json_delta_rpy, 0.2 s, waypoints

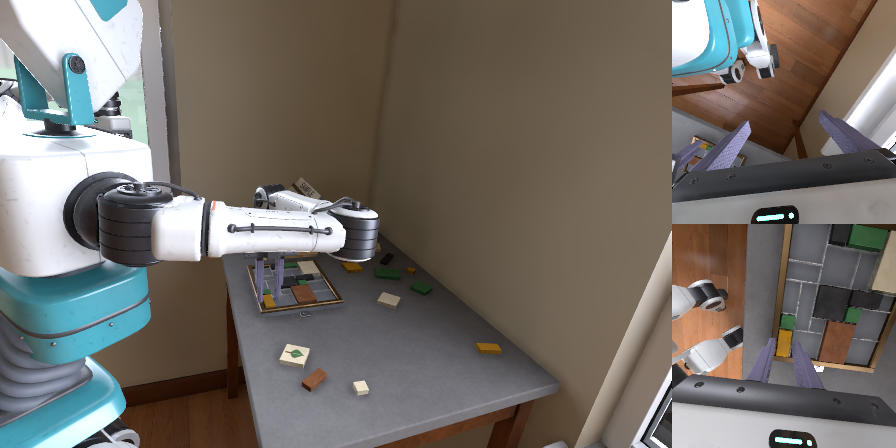R 407 -156 39, 0 0 -100, 81 -59 0, 32. L 260 240 272, 0 0 -100, 0 100 0, 128. Base. Camera -201 -698 548, 80 48 -35, 54 -84 9

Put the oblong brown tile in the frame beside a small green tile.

{"right": {"position": {"x": -6.8, "y": -12.4, "z": 14.0}, "rotation": {"roll": 0.0, "pitch": 0.0, "yaw": -3.0}, "grip": 0.33}, "left": {"position": {"x": -0.3, "y": 0.0, "z": 0.1}}, "base": {"forward": 0.2, "left": -0.1, "turn_left": 0.0}}
